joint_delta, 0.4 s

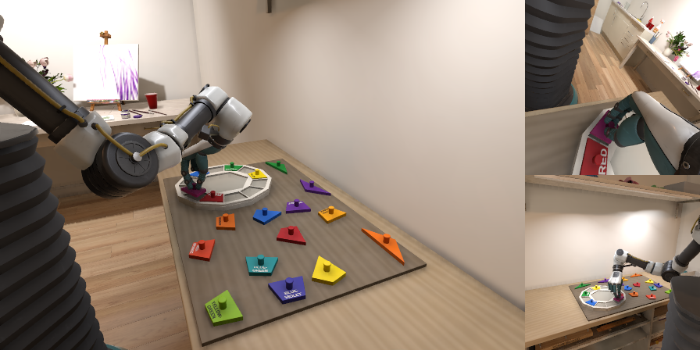R joints 18 29 90 72 -106 -74, 407 -285 62, -11 7 -99, 3 100 7, 5, tips 15 37 125, 24 56 126, 6 57 125, -10 41 64, -21 39 57. Torso joints 357. Base. Camera -221 -748 407, 85 35 -39, 37 -93 -3

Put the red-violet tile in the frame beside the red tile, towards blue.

R506485482473492498495t500503499i499498499m500499499r500500500l500500500 B500500500
